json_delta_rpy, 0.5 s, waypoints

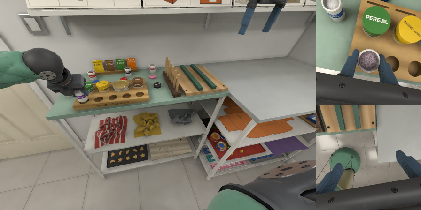R 504 -542 309, 0 0 -100, 0 -100 0, 110. L 672 151 71, 50 -7 -87, -14 -99 0, 39. Base. Camera 137 -30 398, 70 -25 -67, -34 -94 0

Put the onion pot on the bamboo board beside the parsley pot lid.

{"right": {"position": {"x": 0.4, "y": 0.1, "z": -0.2}}, "left": {"position": {"x": 0.6, "y": -0.4, "z": -19.1}, "rotation": {"roll": -0.1, "pitch": -0.1, "yaw": 0.0}, "grip": 0.27}, "base": {"forward": -0.1, "left": -0.2, "turn_left": 0.0}}
